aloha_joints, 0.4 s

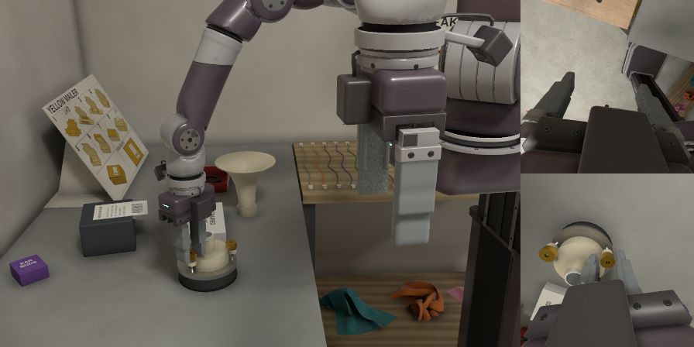R joints -22 53 30 69 0 28 -112, 482 -21 901, 1 1 -100, 73 69 1, 28. L joints 51 -1 31 95 0 55 -51, 277 461 1195, -1 0 -100, 0 -100 0, 94. Torso joints 844. Base. Camera 429 900 1399, -8 -93 -36, -99 10 -3
[0.897, -0.021, 0.537, 1.666, -0.005, 0.964, -0.894, 1.00, -0.377, 0.932, 0.516, 1.196, 0.002, 0.482, -1.950, 0.29, 0.844, 0.000, 0.000, 0.000]

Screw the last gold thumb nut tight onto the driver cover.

[0.897, -0.021, 0.537, 1.666, -0.005, 0.963, -0.894, 1.00, -0.374, 0.931, 0.517, 1.195, 0.011, 0.484, -2.843, 0.16, 0.844, 0.000, 0.000, 0.000]
